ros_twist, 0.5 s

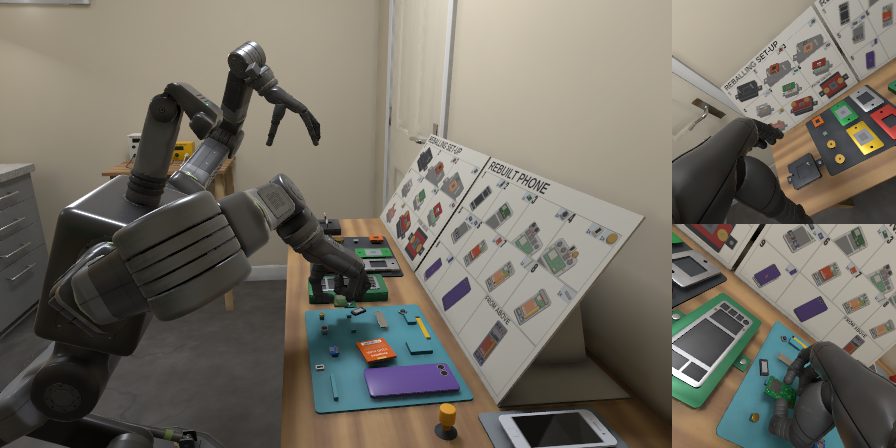R 482 -153 39, -1 -1 -100, 100 -3 -1, 10, tips 17 29 107, 18 64 108, 6 45 65, -10 40 59, -21 41 53. L 419 290 271, 0 0 -100, -100 0 0, 96, tips 15 12 123, 21 -106 124, 4 -106 125, -13 -107 122, -28 -104 102. Base. Camera 387 -841 419, 12 94 -31, 99 -13 0

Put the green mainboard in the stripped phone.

right_twist: {linear: {x: 0.095, y: 0.178, z: 0.000}, angular: {x: -0.07, y: 0.12, z: 0.04}}
right_gripper: {position: 0.000}
right_thumb: {thumb_x: 0.000, thumb_y: 0.000, thumb_z: 0.000}
right_index: {index_x: 0.000, index_y: 0.000, index_z: 0.000}
right_middle: {middle_x: 0.000, middle_y: 0.000, middle_z: 0.000}
right_ring: {ring_x: -0.001, ring_y: 0.002, ring_z: -0.002}
right_little: {little_x: -0.001, little_y: 0.002, little_z: -0.002}
left_twist: {linear: {x: 0.001, y: 0.003, z: -0.001}, angular: {x: 0.00, y: 0.00, z: 0.00}}
left_gripper: {position: 0.096}
left_thumb: {thumb_x: 0.000, thumb_y: 0.000, thumb_z: 0.000}
left_index: {index_x: 0.000, index_y: 0.000, index_z: 0.000}
left_middle: {middle_x: 0.000, middle_y: 0.000, middle_z: 0.000}
left_ring: {ring_x: 0.000, ring_y: 0.000, ring_z: 0.000}
left_little: {little_x: 0.000, little_y: 0.000, little_z: 0.000}
cmd_vel: {linear: {x: 0.000, y: 0.000}, angular: {z: 0.000}}
